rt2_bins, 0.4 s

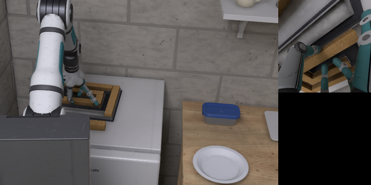R 654 -49 895, 11 -1 -99, 97 -20 11, 43, tips 0 -30 146, 107 -35 134, 18 24 147, -17 24 147, -106 -35 135. Base. Camera -1000 -148 2016, 83 -9 -55, -8 -100 5

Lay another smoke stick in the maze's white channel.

0 105 127 150 124 94 130 185 128 128 128 130 128 127 128 128 128 128 128 128 124 127 124 128 128 128
